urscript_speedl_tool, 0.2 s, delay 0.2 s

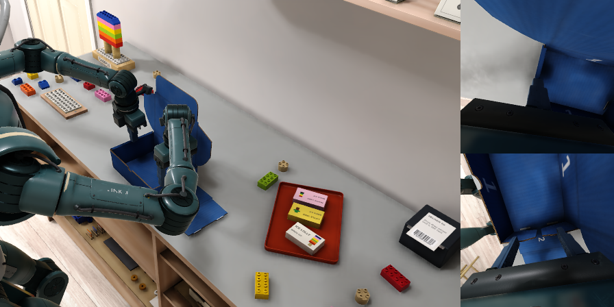R -126 872 1027, -7 99 8, 75 0 66, 76. L -267 867 1199, 3 99 17, 66 11 -75, 0. Base. Camera 954, 2 61 79, 100 -3 0

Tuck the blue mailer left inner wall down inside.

speedl(in_tool([-0.025, 0.003, -0.086, -0.04, 0.03, 0.30]), a=5) # right
rq_move(92) # right
speedl(in_tool([0.000, 0.000, 0.000, 0.00, 0.00, 0.00]), a=5) # left
rq_move(255) # left
set_base([0.000, 0.000, 0.00])
